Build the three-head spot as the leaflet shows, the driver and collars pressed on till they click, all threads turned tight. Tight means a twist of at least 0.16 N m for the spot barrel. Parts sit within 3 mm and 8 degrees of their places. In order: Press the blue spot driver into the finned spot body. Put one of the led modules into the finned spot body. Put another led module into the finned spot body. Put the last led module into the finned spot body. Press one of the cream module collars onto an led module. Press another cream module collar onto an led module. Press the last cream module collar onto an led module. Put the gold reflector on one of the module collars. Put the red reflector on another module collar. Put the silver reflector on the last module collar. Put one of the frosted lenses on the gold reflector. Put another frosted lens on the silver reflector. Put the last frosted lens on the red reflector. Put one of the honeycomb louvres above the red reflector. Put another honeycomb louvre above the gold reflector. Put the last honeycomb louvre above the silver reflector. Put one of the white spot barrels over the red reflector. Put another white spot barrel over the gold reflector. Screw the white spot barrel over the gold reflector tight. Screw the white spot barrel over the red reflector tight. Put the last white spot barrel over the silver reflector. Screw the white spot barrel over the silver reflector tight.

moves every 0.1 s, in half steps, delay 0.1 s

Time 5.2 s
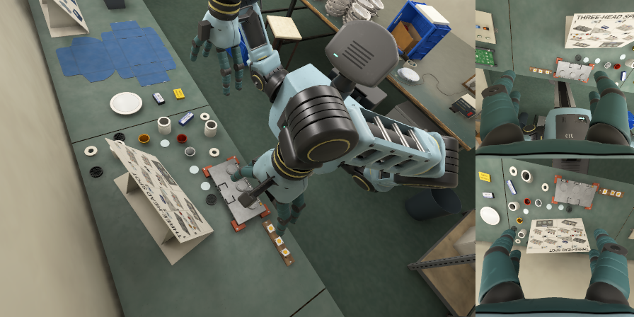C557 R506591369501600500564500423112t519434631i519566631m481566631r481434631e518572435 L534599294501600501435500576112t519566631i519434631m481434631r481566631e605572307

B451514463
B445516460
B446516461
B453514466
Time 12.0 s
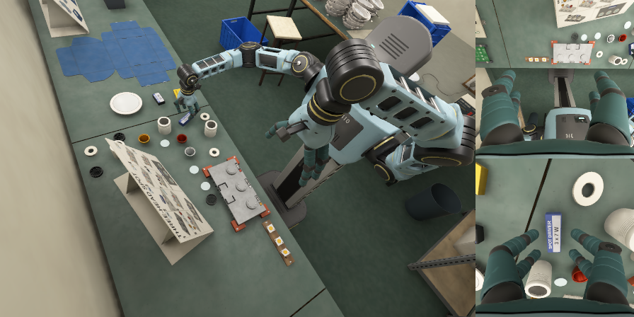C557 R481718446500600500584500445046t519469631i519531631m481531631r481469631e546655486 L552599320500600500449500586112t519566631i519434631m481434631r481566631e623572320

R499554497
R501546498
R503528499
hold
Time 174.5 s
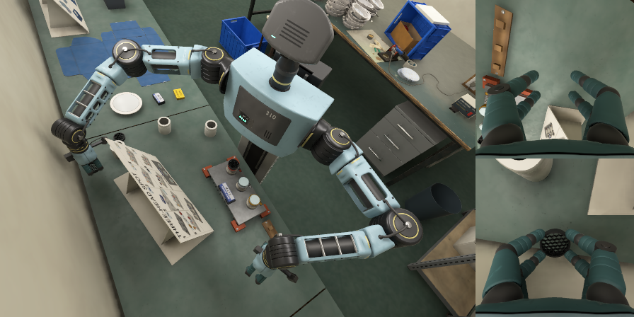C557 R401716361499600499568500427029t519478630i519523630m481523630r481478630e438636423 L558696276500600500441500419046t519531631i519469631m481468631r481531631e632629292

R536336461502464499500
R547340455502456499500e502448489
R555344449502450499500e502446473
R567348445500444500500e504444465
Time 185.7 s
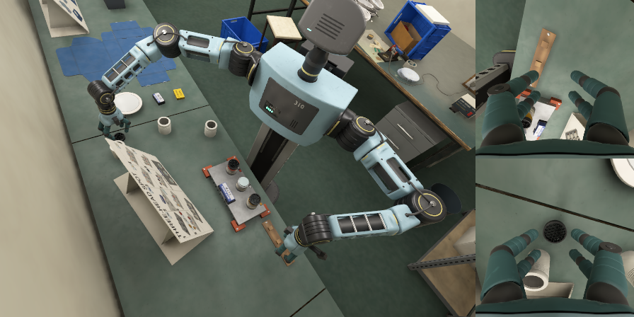C557 R411720408501600500569500572047t519468632i519532631m481532631r481469631e464633453 L583696291500600500441500419046t519531631i519469631m481468631r481531631e657629307

hold
hold
R502520499
R502540499
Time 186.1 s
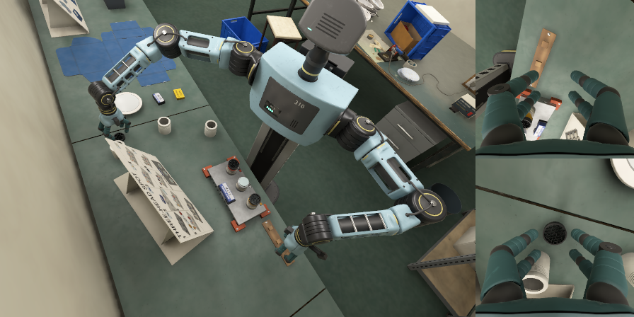C557 R410721408500600500569500572047t519468632i519532631m481532631r481469631e464633453 L583696291500600500441500419046t519531631i519469631m481468631r481531631e657628307

R503552500499500498500
R501548502
R501532502
hold
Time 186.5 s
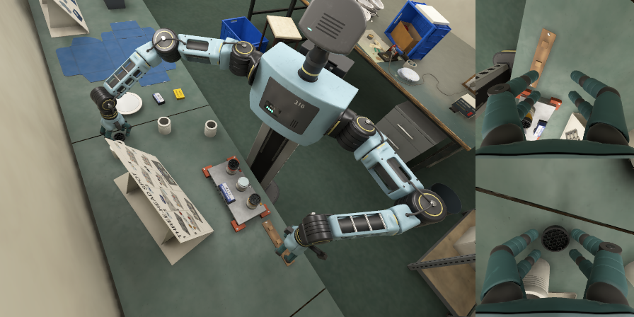C557 R410728407500600500569500572047t519468632i519532631m481532631r481469631e464636449 L583696291500600500441500419046t519531631i519469631m481468631r481531631e657628307

hold
hold
hold
hold
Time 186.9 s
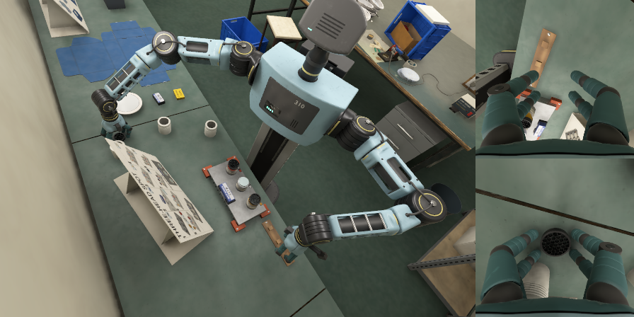C557 R410730407500600500569500572047t519468632i519532631m481532631r481469631e464637448 L583696291500600500441500419046t519531631i519469631m481468631r481531631e657628307

Rt500500499
hold
R503498500
R504498499
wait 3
Rt500511501i500488500m500488500r500512500
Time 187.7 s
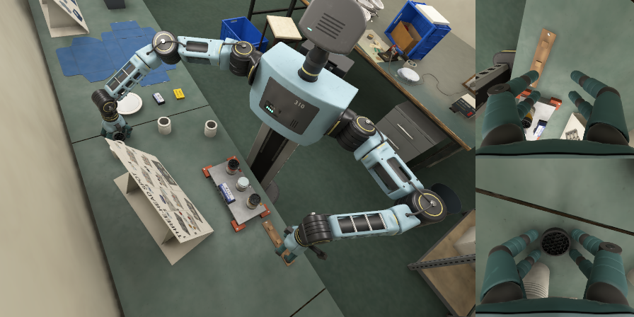C557 R411730407500600500569500572047t519468631i519532631m481532631r481469631e464637448 L583696291500600500441500419046t519531631i519469631m481468631r481531631e657628307

hold
Rt500512501i500488500m500488500r500512500
Rt500503499i500495499m500494498r500506498
Rt500506497i500489496m500488496r500511496
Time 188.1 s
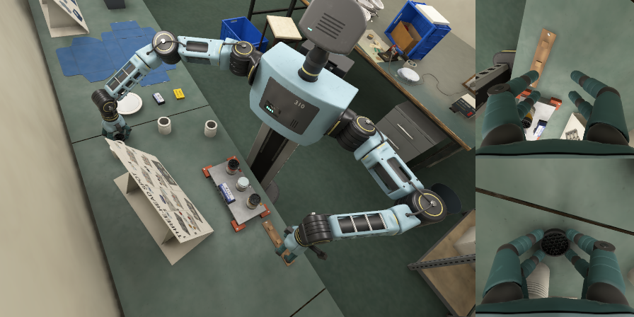C557 R411730407500600500569500572031t519477632i519524632m481524632r481477632e464637448 L583696291500600500441500419046t519531631i519469631m481468631r481531631e657628307

Rt500510495i500483493m500482493r500517493
R504484502i500484494m500483494
R504456502
R518424497498496501500t500509498
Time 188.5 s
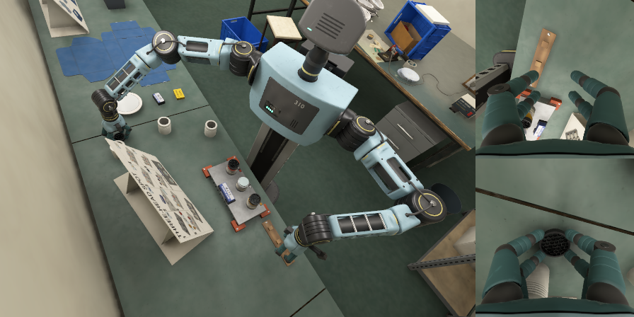C557 R411730407500600500569500572028t519478630i519522631m481523631r481478631e464637448 L583696291500600500441500419046t519531631i519469631m481468631r481531631e657628307

R539402489498490501500r500516495
R570400480500484500500
R596414471500478500500
R615436464500474500500
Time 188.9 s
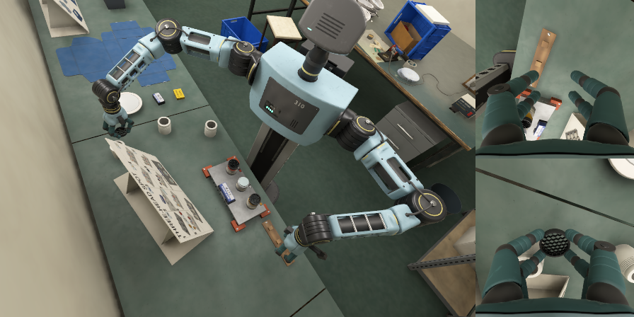C557 R418714405500600499565501576029t519478630i519522631m481522631r481478631e465632458 L583696291500600500441500419046t519531631i519469631m481468631r481531631e657628307

R626458459502472499500
R631470455502470499500
R633478451500470497500
R633482448499470498500
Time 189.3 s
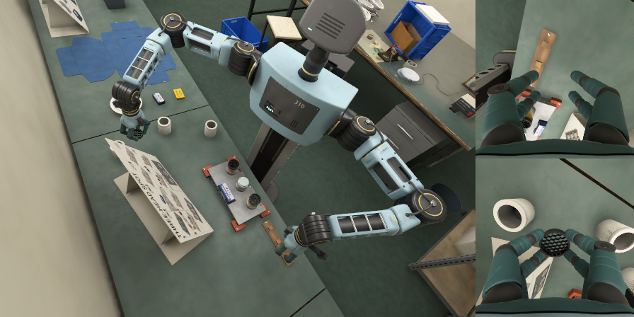C557 R435707399499600500554501584029t519478630i519522631m481522631r481478631e468630465 L583696291500600500441500419046t519531631i519469631m481468631r481531631e657628307

R633486448500472497500
R632488447500472497500
R632490447500472497500
R634492445499472498500
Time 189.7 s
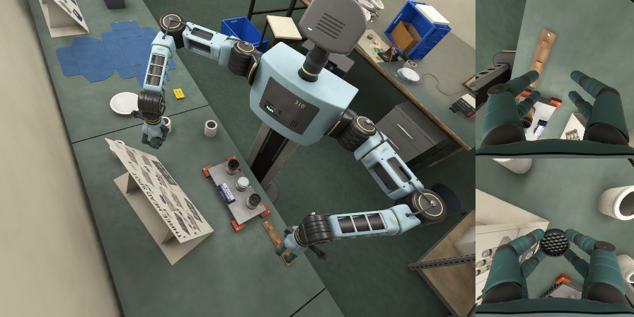C557 R459705389499600500537500593029t519478630i519522631m481522631r481478631e467630464 L583696291500600500441500419046t519531631i519469631m481468631r481531631e657628307

R634492445499472498500
R633492448499472498500
R636492451500472497500
R635494454500472497500
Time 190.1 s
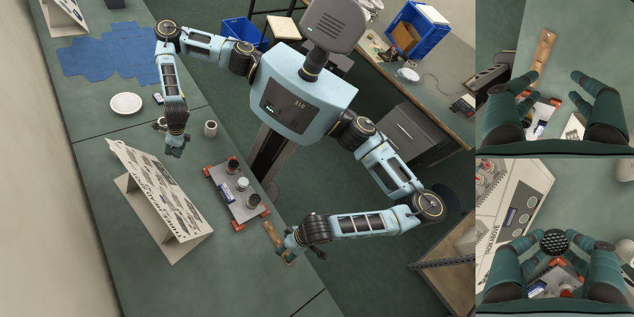C557 R481703380499600500522501598029t519478630i519522631m481522631r481478631e464630454 L583696291500600500441500419046t519531631i519469631m481468631r481531631e657628307

R637494456500472497500
R637494456499472498500e501468374 Le500500497
R638496457499472498500e510464366
R636496459499472498500e523472361
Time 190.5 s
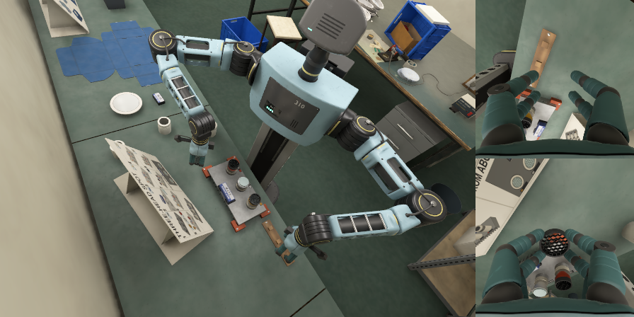C557 R500702373499600500508500600029t519478630i519522631m481522631r481478631e462630437 L583696291500600500441500419046t519531631i519469631m481468631r481531631e657628307

R636498459500472497500e534496365
R636498459500472497500e547506365
R635500457499472498500e558508367
R632502459499472498500e568510377 Le497502500
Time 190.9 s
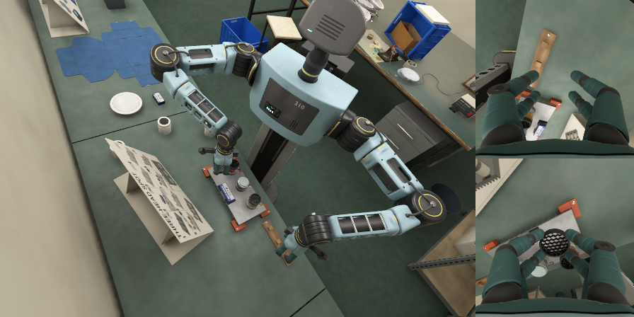C557 R523702365499600500492500600029t519478630i519522631m481522631r481478631e467627413 L584696291500600500441500419046t519531631i519469631m481468631r481531631e657629307

R626506461499474498500e574514388
R608510467499478498500e569516412
R583514474498482497500
R554514485
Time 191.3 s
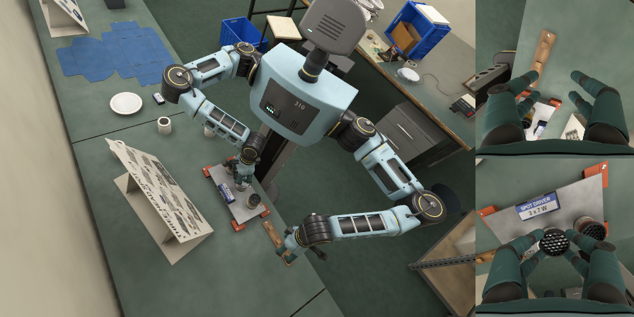C557 R545703358499600500476499597029t519478630i519522631m481522631r481478631e479628394 L584696290500600500441500419046t519531631i519469631m481468631r481531631e657629307

R528508494
R510502500499498498500
hold
R501500502
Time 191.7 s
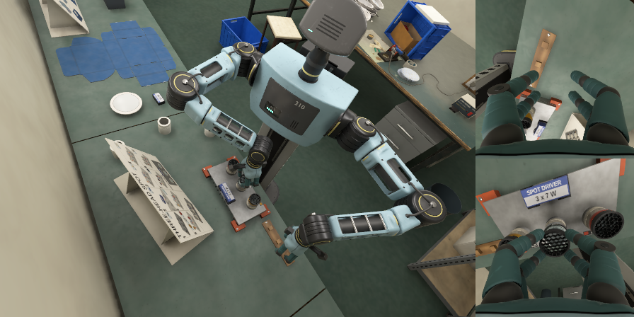C557 R550705356500600499472501596029t519478630i519522631m481522631r481478631e484630389 L583696291500600500441500419046t519531631i519469631m481468631r481531631e657629307

hold
R500502503
R498512504
R496524505
R496530505t499509497i501485495m501484494r501516494
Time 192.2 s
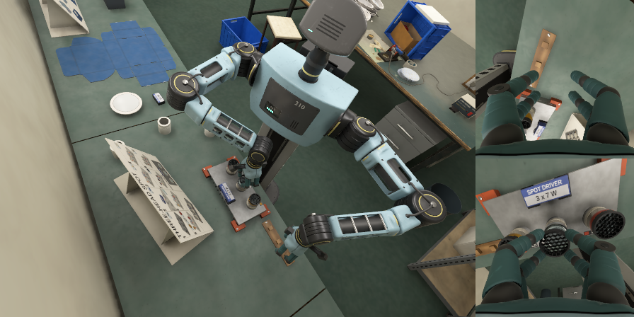C557 R550705356500600499472501596029t519478630i519522631m481522631r481478631e484631389 L584696291500600500441500419046t519531631i519469631m481468631r481531631e657629307

R496526505i501485495m501484494r501516494
R498516504500500500500i501485495m501485495r501516495
Ri501485495m501484495r501516495
Ri501485495m501484495r501516495
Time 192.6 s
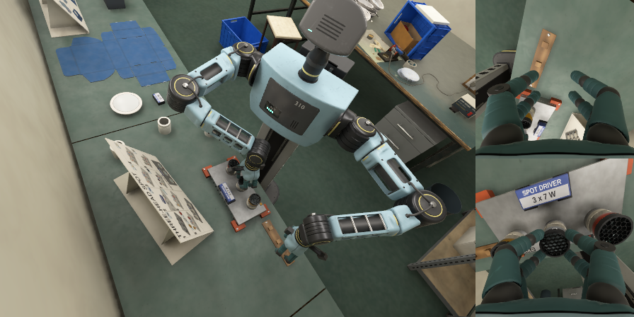C557 R550710356500600500472500596029t519478630i519522631m481523631r481478631e484633389 L584696291500600500441500419046t519531631i519469631m481468631r481531631e657629307

Ri501485495m501484495r501516495
Ri501485495m501484495r501516495
Ri501485495m501484495r501516495
Rt500504499i501492498m501492498r501508498
Rt501500500i500501500m500501500r500501500
Rt500498500i500502500m500502500r500498500
Rt500496500i500504500m500504500r500496500
Rt499489500i500510500m500511500r500489500
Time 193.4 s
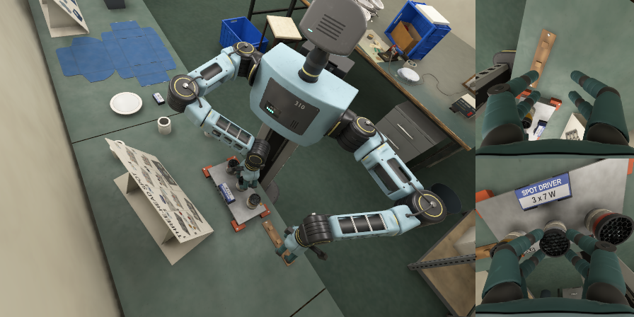C557 R550710356500600500472500596032t519476630i519524631m481524631r481476631e484633389 L584696291500600500441500419046t519531631i519469631m481468631r481531631e657629307

Rt499486500i500515500m500514500r500485500
Rt500490500i500511500m500511500r500489500
Ri500506500m500505500r500494500
hold
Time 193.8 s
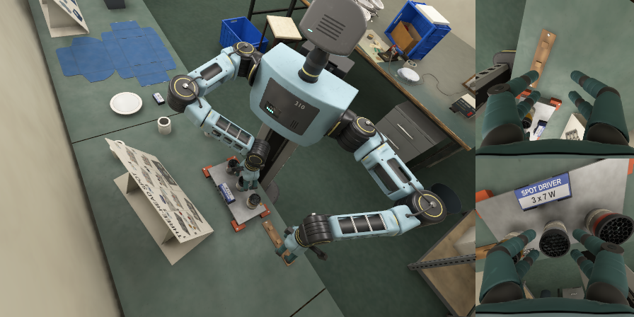C557 R550710356500600500472500596056t518464631i519536631m481536631r481464631e484633389 L584696291500600500441500419046t519531631i519469631m481468631r481531631e657629307

Rt500500501
R495486504
R488462507500502500500
R461448514500504500500
R423452524500508500500
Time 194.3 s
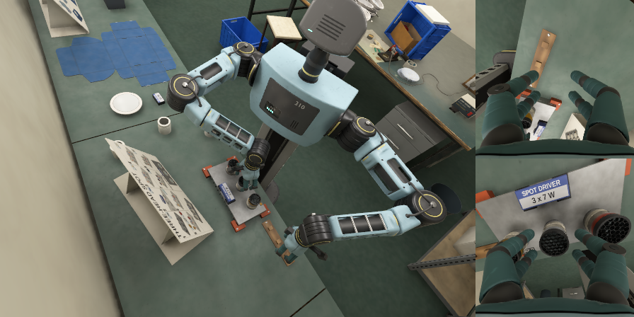C557 R549708357500600500472500596058t519463631i519537631m481537631r481463631e483632390 L584696291500600500441500419046t519531631i519469631m481468631r481531631e657629307

R390468537501512502500
R371482541500514500500
R365490543501516502500
R362492543501516502500
